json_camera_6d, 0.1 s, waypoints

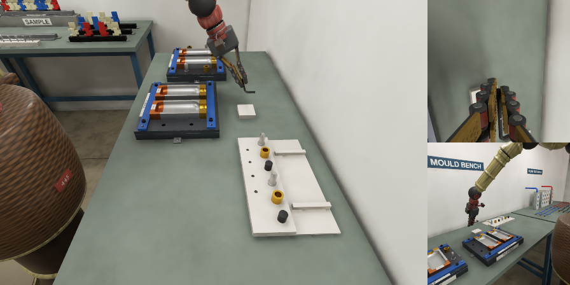R 103 -226 814, 49 68 54, 87 -37 -32, 4. Camera 481, -1 -74 -67
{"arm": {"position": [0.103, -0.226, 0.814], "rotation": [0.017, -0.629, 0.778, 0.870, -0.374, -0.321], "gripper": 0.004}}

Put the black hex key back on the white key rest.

{"arm": {"position": [0.103, -0.199, 0.838], "rotation": [0.062, -0.662, 0.747, 0.882, -0.314, -0.351], "gripper": 0.000}}
